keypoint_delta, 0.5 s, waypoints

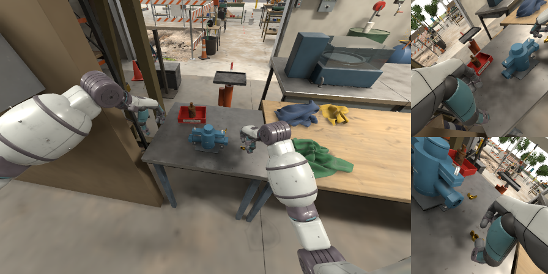R 213 597 526, -1 100 7, -21 -7 98, 16, tips 24 33 133, 26 84 135, 8 54 93. L -229 430 496, 0 100 0, -42 0 -91, 61, tips 21 -17 153, 33 -99 155, 9 -99 155. Base. Head -12 45. Camera 624, 0 71 70, 100 0 0

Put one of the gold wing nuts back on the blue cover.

R501512504500501499501501499t500500500i500500500m500500500 L500500500502500504498500496t500500500i500500500m500500500 B500500500 E500500
